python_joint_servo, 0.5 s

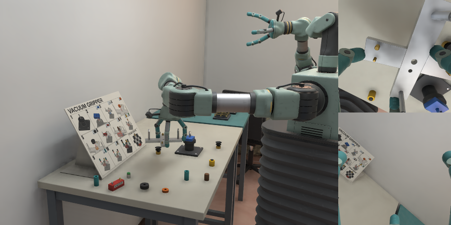R joints 90 59 -19 130 -124 90 -84, 424 -217 561, 82 57 -7, 58 -81 12, 142, tips 0 -82 147, 71 41 147, -71 41 147. L joints 90 41 -86 90 -128 114 10, 544 245 110, 0 0 -100, 100 -2 0, 104, tips 0 63 147, 48 -27 147, -54 -31 147. Torso joints 358. Base. Camera -241 1242 538, 60 -76 -24, -78 -62 1
right.servo_j([1.562, 1.024, -0.332, 2.262, -2.161, 1.575, -1.473])
right.gripper.move(0.142)
right.move_thumb(0.000, -0.082, 0.147)
right.move_index(0.071, 0.041, 0.147)
right.move_middle(-0.071, 0.041, 0.147)
left.servo_j([1.565, 0.720, -1.508, 1.572, -2.232, 1.991, 0.177])
left.gripper.move(0.104)
left.move_thumb(0.000, 0.063, 0.147)
left.move_index(0.048, -0.027, 0.147)
left.move_middle(-0.054, -0.031, 0.147)
torso.move(0.358)
base.move(0.000, 0.000, 0.000)

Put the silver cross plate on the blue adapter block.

right.servo_j([1.562, 1.025, -0.331, 2.263, -2.160, 1.575, -1.472])
left.servo_j([1.572, 0.424, -1.399, 1.485, -2.338, 2.164, 0.977])
left.gripper.move(0.090)
left.move_thumb(0.000, 0.052, 0.148)
left.move_index(0.032, -0.018, 0.145)
left.move_middle(-0.038, -0.022, 0.147)
